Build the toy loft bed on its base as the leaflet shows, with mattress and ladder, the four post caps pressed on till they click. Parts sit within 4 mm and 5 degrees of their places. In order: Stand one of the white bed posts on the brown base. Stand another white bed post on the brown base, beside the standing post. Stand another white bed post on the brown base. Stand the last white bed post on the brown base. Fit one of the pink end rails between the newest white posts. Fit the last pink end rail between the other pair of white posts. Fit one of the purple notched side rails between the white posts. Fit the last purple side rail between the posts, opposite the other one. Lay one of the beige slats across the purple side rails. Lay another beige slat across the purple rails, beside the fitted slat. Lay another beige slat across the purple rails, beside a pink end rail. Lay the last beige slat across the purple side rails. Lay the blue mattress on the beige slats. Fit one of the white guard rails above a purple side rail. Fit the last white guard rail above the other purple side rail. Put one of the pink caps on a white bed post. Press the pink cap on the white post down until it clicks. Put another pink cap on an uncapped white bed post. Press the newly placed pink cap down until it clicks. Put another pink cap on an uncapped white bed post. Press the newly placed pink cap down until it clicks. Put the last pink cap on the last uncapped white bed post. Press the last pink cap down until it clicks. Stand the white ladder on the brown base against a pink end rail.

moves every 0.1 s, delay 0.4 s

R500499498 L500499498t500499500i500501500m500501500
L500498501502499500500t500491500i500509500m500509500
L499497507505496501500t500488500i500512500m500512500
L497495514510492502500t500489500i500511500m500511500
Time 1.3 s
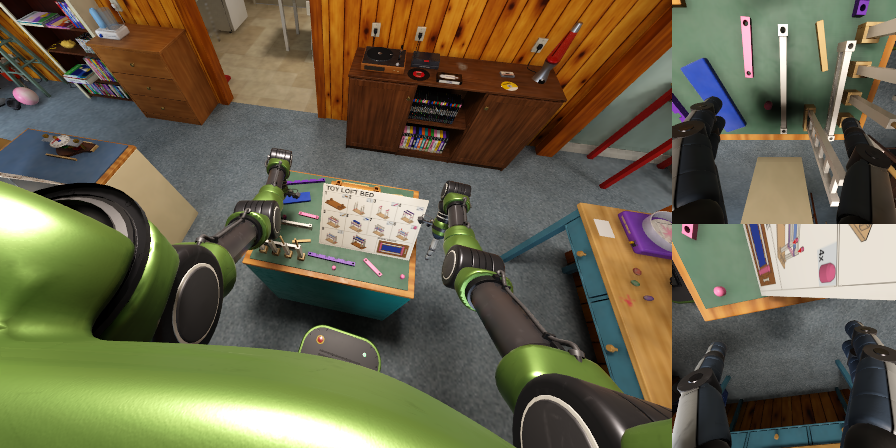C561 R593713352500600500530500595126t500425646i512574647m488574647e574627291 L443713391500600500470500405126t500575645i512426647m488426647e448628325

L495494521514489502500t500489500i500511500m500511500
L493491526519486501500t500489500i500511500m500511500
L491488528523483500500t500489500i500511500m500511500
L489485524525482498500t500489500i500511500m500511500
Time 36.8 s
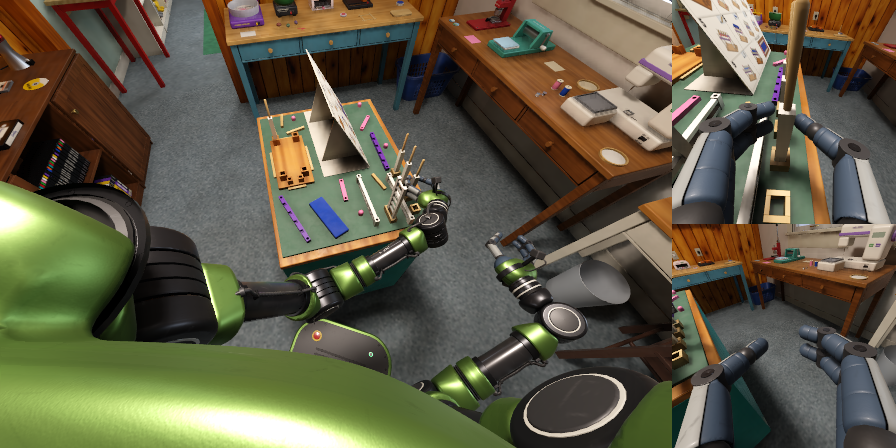C561 R620648322536527589593498463034t500474645i512525646m488525646e544653223 L565653380475530592596500526021t500520645i512482646m488481646e486644282

Lt500497499i500503499m500502499
Lt500493497i500505497m500504498
Lt500488496i500507497m500506497
Li500507497
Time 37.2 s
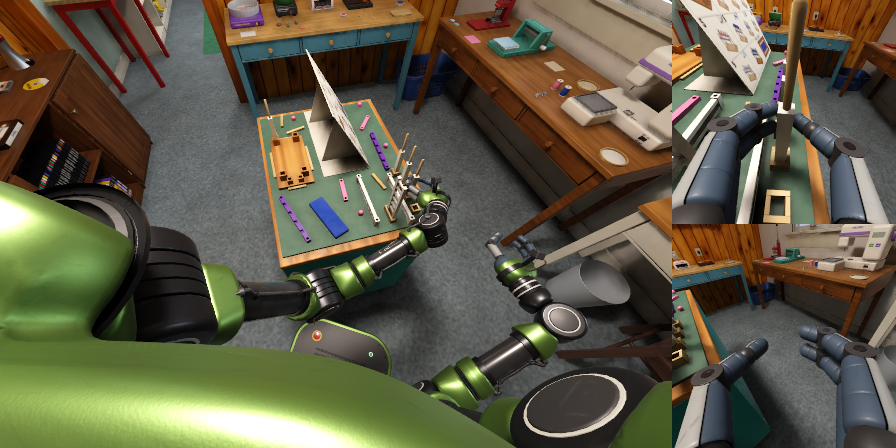C561 R620648322536527589593498463034t500474645i512525646m488525646e544653223 L565653380475530592596500526013t500517646i512486647m488486647e486644282

L499497499i500508497m500507497
L499490499t500491497
L499482499m500508497
L499474499
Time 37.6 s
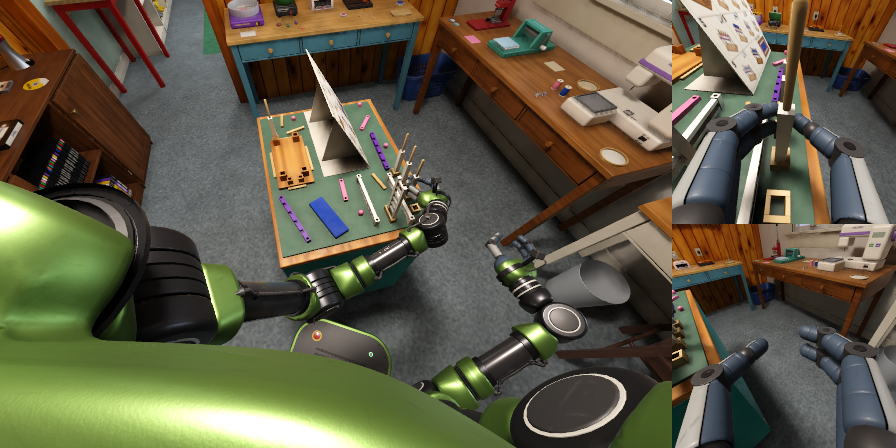C561 R620648322536527589593498463034t500474645i512525646m488525646e544653223 L565653380475530592596500526012t500515645i512487647m488487647e486644282

L499470500
L499471500
L499474500
L498483499
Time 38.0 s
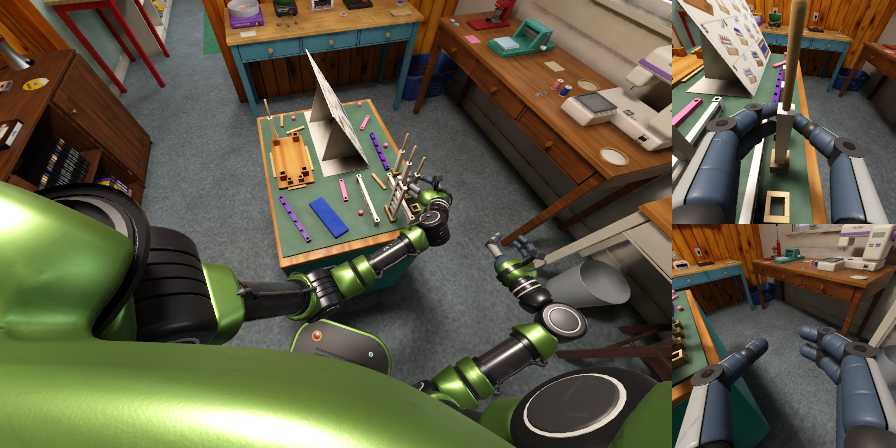C561 R620648322536527589593498463034t500474645i512525646m488525646e544653223 L565650380475530592596500526011t500515645i512487647m488487647e486644282

L499490499
hold
hold
hold
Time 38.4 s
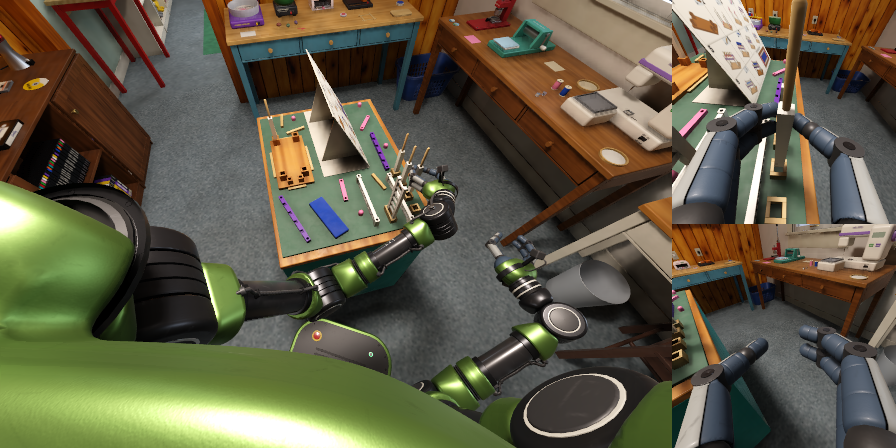C561 R620648322536527589593498463034t500474645i512525646m488525646e544653223 L565641380475530592596500526011t500515645i512487647m488487647e488643283

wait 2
L498488498
L496476496
L493465492500498501500
L488462490500497501500
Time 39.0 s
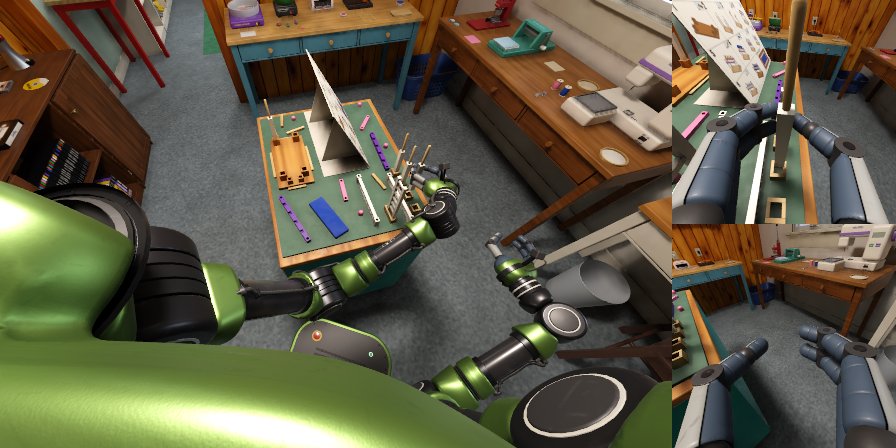C561 R620648322536527589593498463034t500474645i512525646m488525646e544653223 L565639380475530592596500526011t500515645i512487647m488487647e488643283

L477467494
L465476500500498501500
L451485509500499501500
L441489515500500501500
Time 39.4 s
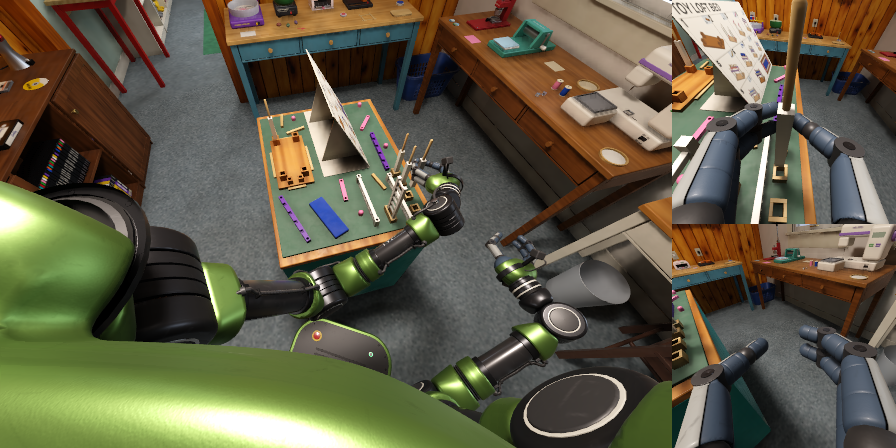C561 R620648322536527589593498463034t500474645i512525646m488525646e544653223 L563632378474530592596501527011t500515645i512487647m488487647e489642283

L436493519499501501500
L434495521
L434497522499501500500
L434499522499502500500
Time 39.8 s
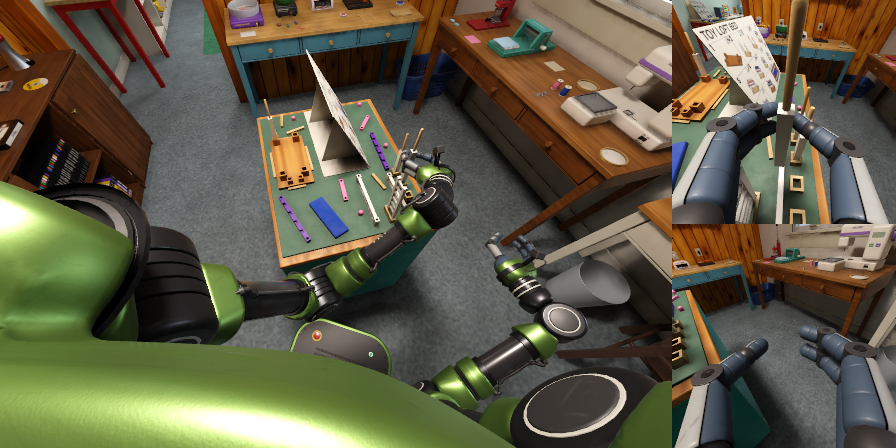C560 R620648322536527589593498463034t500474645i512525646m488525646e544653223 L552624379472530591596502529011t500515645i512487647m488487647e485644283

L435499523
L435500523
L435500524500501500500
L435501524499502500500
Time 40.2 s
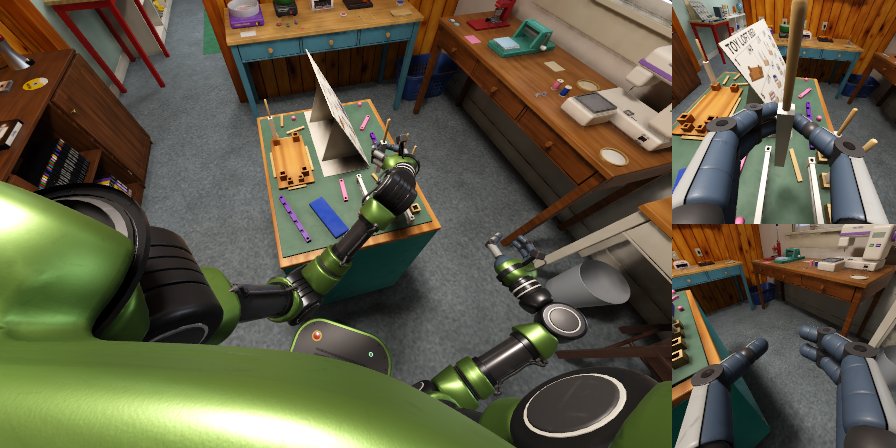C561 R620648322536527589593498463034t500474645i512525646m488525646e544653223 L530623387473531591596503527011t500515645i512487647m488487647e473648282

L435501524
L436501525499502500500
L437502527
L438502529
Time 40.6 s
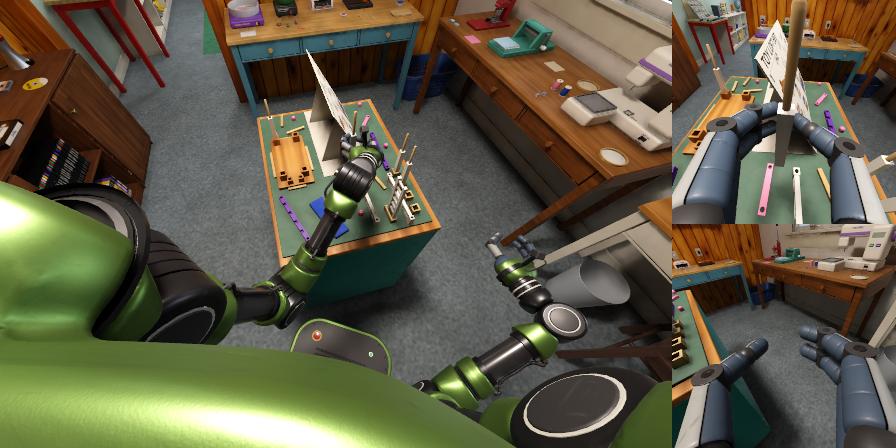C561 R620648322536527589593498463034t500474645i512525646m488525646e544653223 L508623395475531592597503525011t500515645i512487647m488487647e463651280

L440503532500501500500
L442504535
L444505538500501500500
L447505542
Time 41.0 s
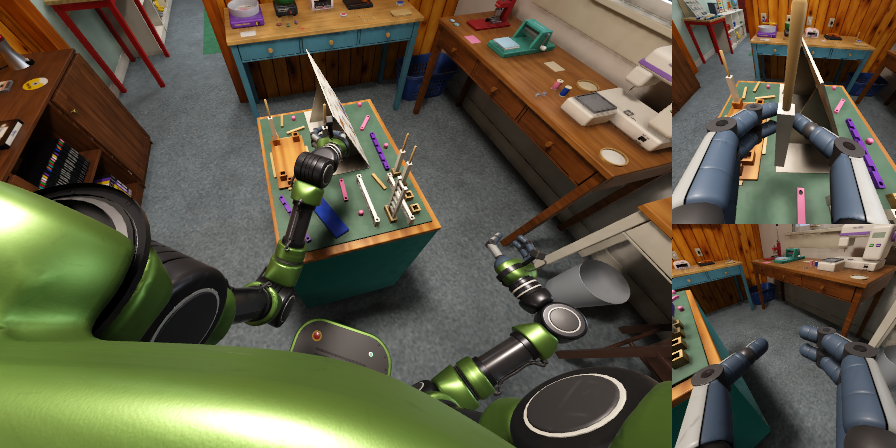C561 R620648322536527589593498463034t500474645i512525646m488525646e544653223 L487624404477533592597503523011t500515645i512487647m488487647e457652281

L454508547
L462510553501499499500
L475513558501498499500
L486515561502497499500
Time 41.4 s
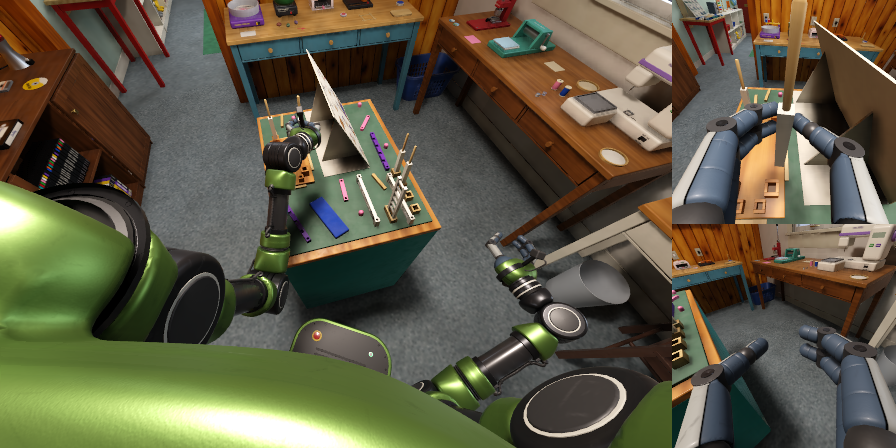C561 R620648322536527589593498463034t500474645i512525646m488525646e544653223 L468625416479533592598503522011t500515645i512487647m488487647e453651286

L494518560502496499500
L499521556502496499500
L500523542
L501522528
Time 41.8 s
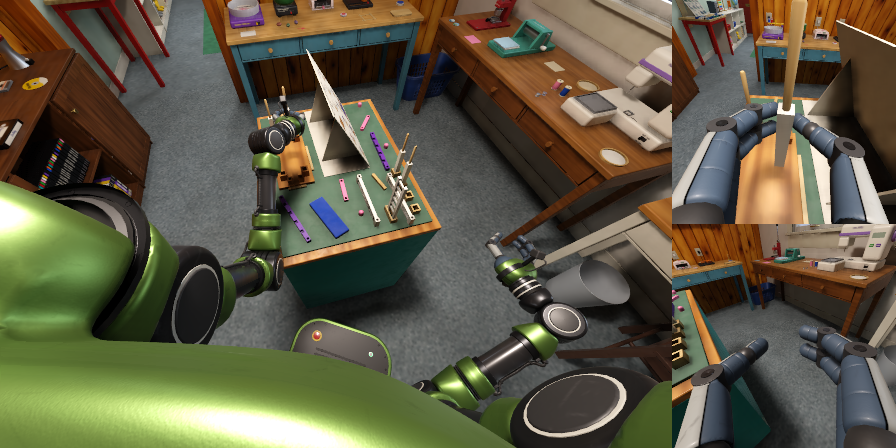C561 R621648322536527589593498463034t500474645i512525646m488525646e544653223 L456629435478532592597502523011t500515645i512487647m488487647e450646298

L501515514501499500500
hold
L501501500501500500500
hold
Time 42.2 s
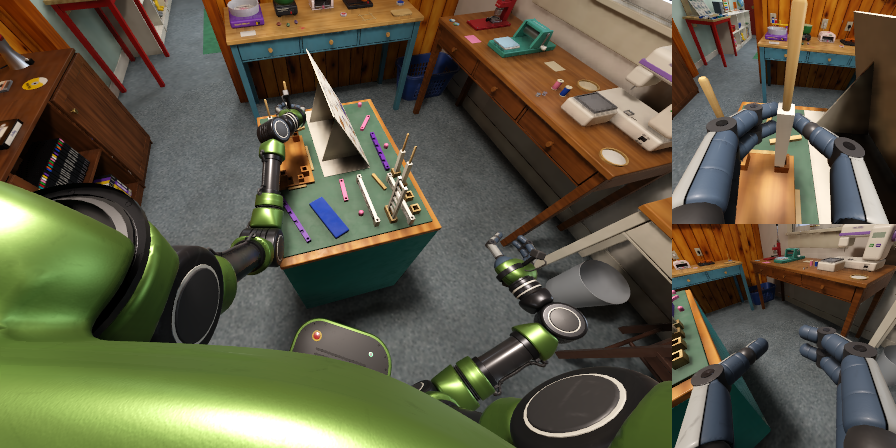C561 R620648322537527589593498463034t500474645i512525646m488525646e544653222 L454637452474531592596501527011t500515645i512487647m488487647e450639312

hold
hold
hold
hold
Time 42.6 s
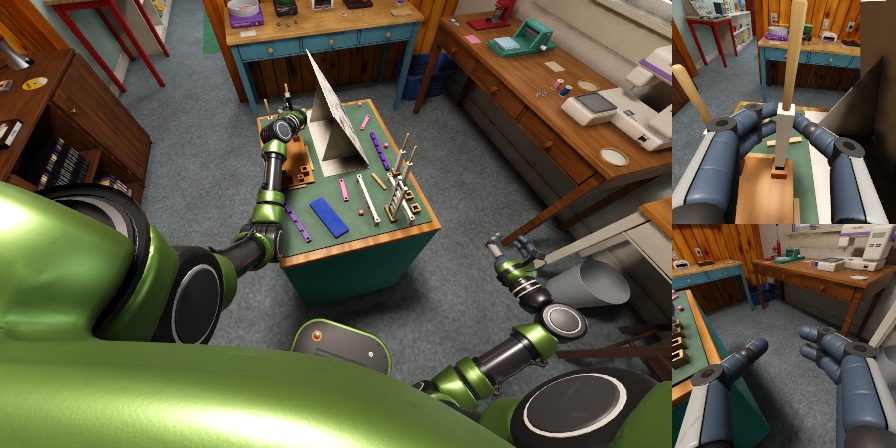C561 R620648322537527589593498463034t500474645i512525646m488525646e544653223 L455640455474530592596501527011t500515645i512487647m488487647e450638314

hold
hold
hold
L501499499
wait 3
L501503499
L502507499500499500500
L502510499
L501509499
L500506499
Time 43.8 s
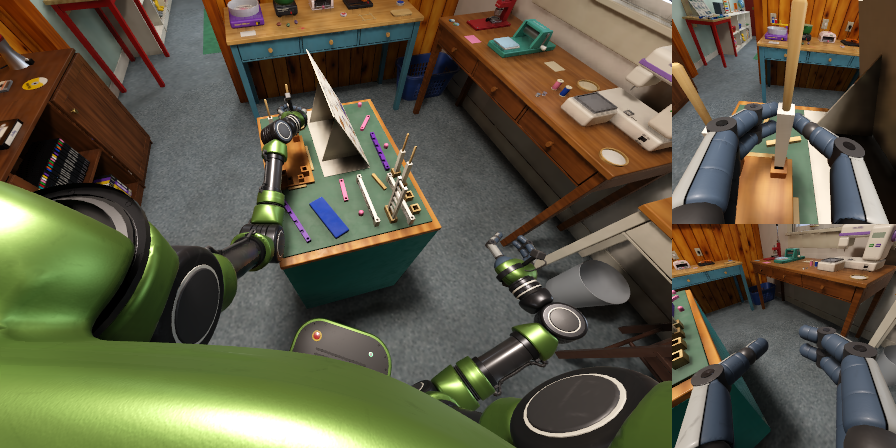C561 R620648322537527589593498463034t500474645i512525646m488525646e544653223 L455640455474530592596501527011t500515645i512487647m488487647e450638314

hold
hold
hold
hold
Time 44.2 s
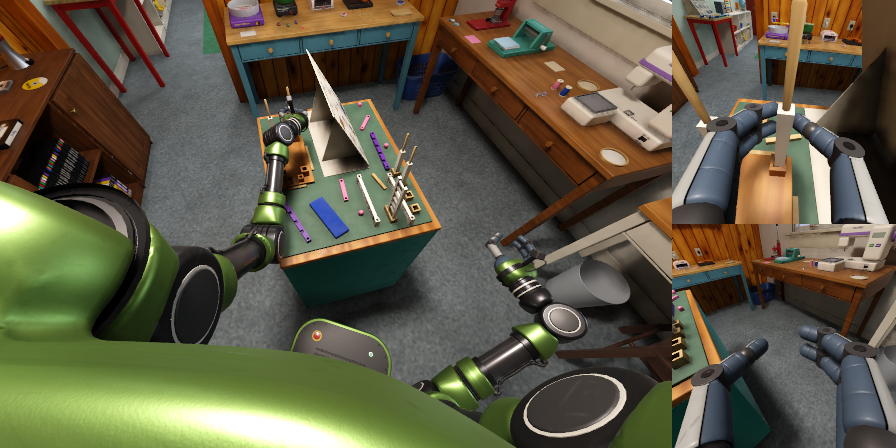C561 R620648322537527589593498463034t500474645i512525646m488525646e544653223 L455642455473530592596501528011t500515645i512487647m488487647e451638314

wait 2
L500499499
L500495499
L500492500500500500500
L499489500501499501500
hold
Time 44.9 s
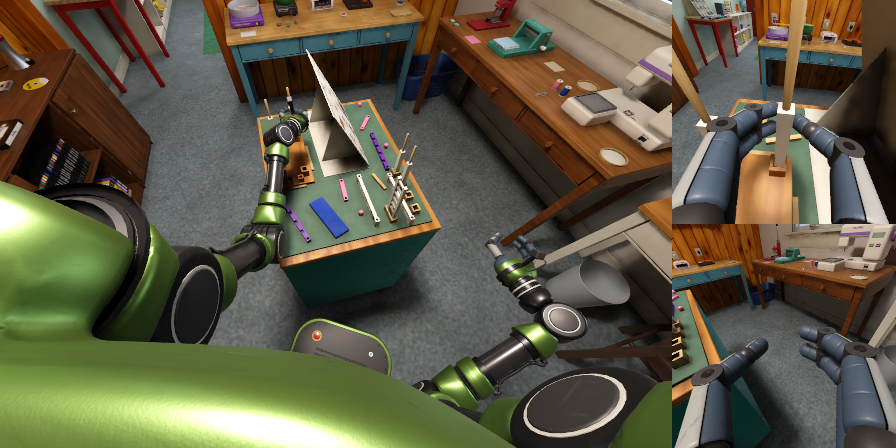C560 R620648322537527589593498463034t500474645i512525646m488525646e544653223 L455642455473530592596501528011t500515645i512487647m488487647e451638314

hold
L500497499
hold
hold
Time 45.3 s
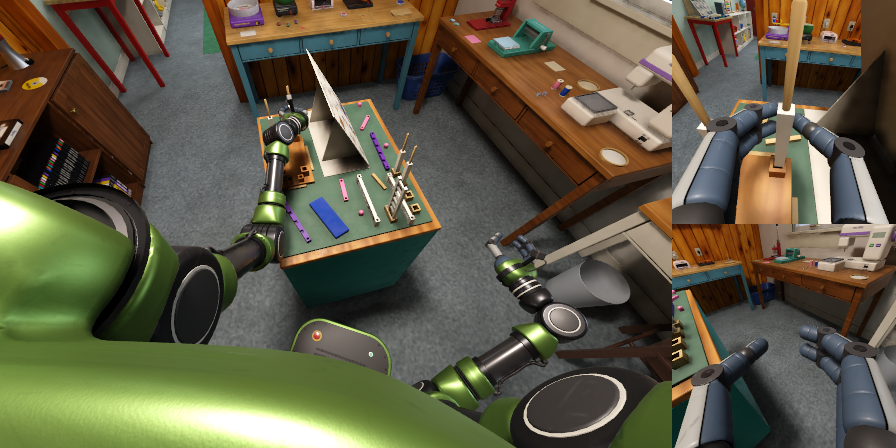C561 R620648322537527589593498463034t500474645i512525646m488525646e544653222 L455641455473530592596501528011t500515645i512487647m488487647e451638314

hold
hold
hold
hold
L500504498
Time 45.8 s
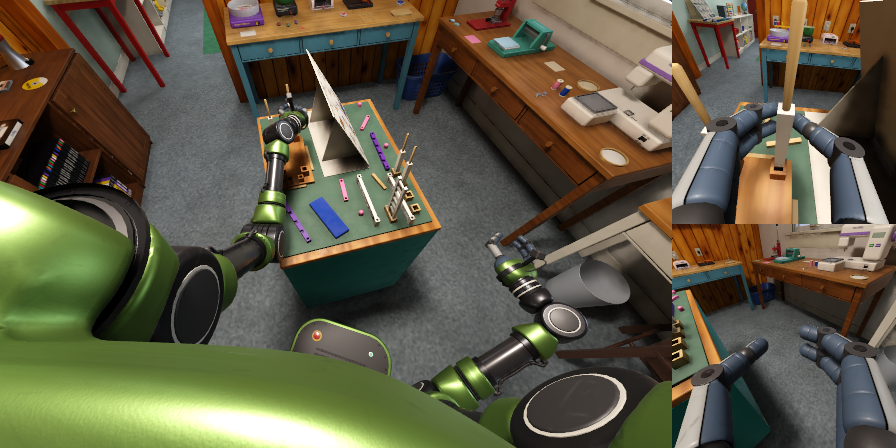C561 R620648322537527589593498463034t500474645i512525646m488525646e544653223 L455640455472529592596501529011t500515645i512487647m488487647e451638314

L499508498
L499511498499500499500
L499509498
L500506499
hold
L500500499
hold
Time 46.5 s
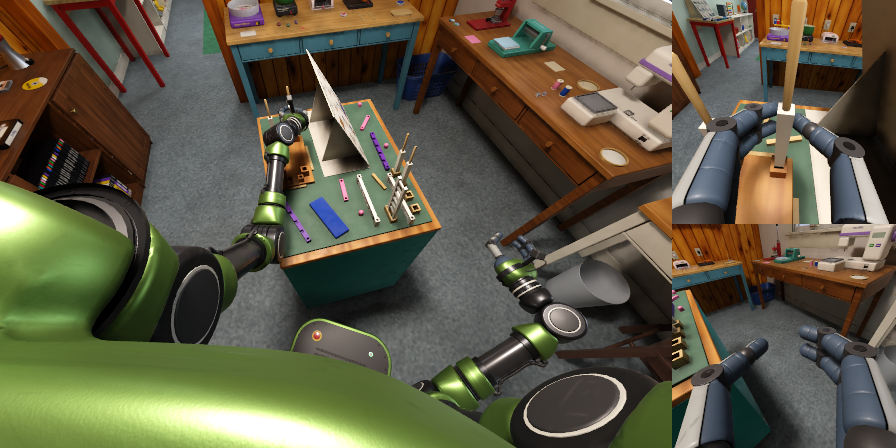C561 R620648322537527589593498463034t500474645i512525646m488525646e544653223 L455641455472529592596501529011t500515645i512487647m488487647e451638313

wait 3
L500507499
L500515499
L500519499
L500516499
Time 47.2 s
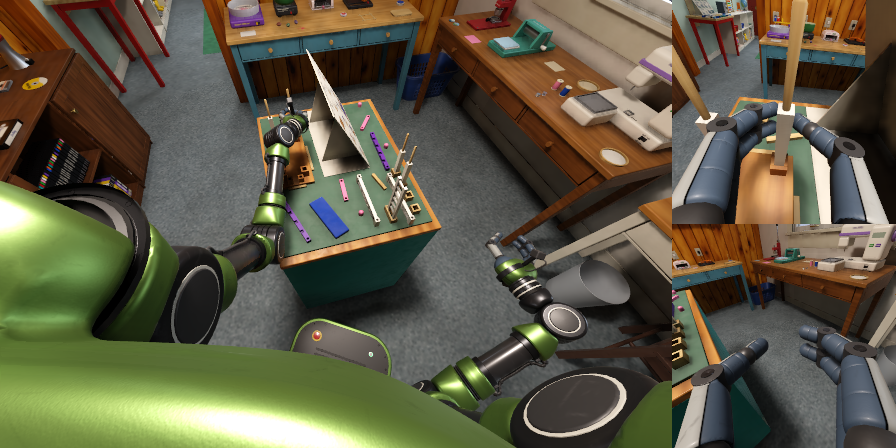C561 R620648322537527589593498463034t500474645i512525646m488525646e544653223 L455644455472530591596501529011t500515645i512487647m488487647e451638313

L500510499
hold
hold
hold
